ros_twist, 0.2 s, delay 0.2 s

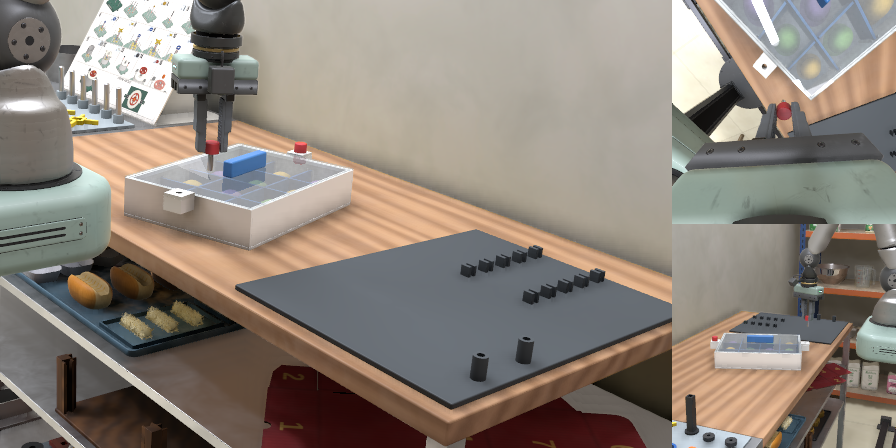R 353 36 154, 0 0 -100, 93 -36 0, 20. Base. Camera -457 -1086 499, 65 69 -31, 74 -66 8

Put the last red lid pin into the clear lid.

twist: {linear: {x: -0.012, y: 0.074, z: -0.038}, angular: {x: 0.00, y: 0.00, z: 0.00}}
gripper: {position: 0.000}
cmd_vel: {linear: {x: 0.000, y: 0.000}, angular: {z: 0.00}}
